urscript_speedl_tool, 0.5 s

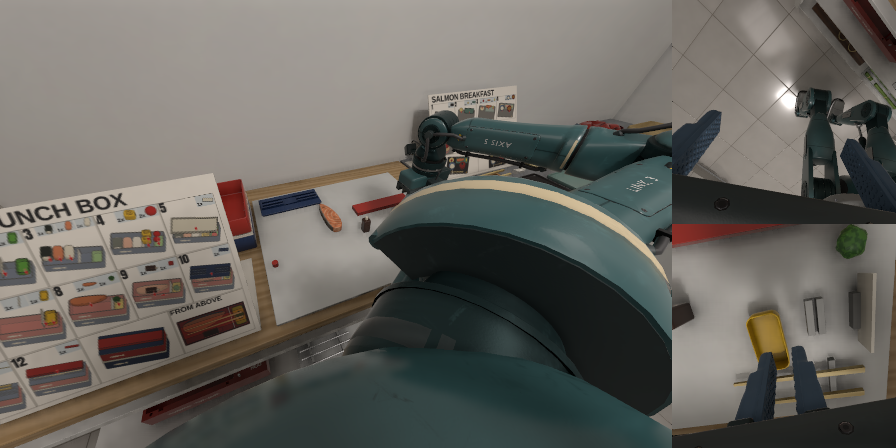R 201 366 456, -1 100 1, 90 0 43, 16. L -393 223 -202, 0 100 0, 60 0 80, 110. Base. Head -53 42. Camera 446, 0 67 74, 100 0 0

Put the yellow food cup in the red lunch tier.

speedl(in_tool([-0.002, 0.003, 0.029, 0.00, -0.01, 0.02]), a=5) # right
rq_move(218) # right
speedl(in_tool([0.000, 0.000, 0.000, 0.00, 0.00, 0.00]), a=5) # left
rq_move(0) # left
set_base([0.000, 0.000, 0.000])
set_head([0.00, 0.00])
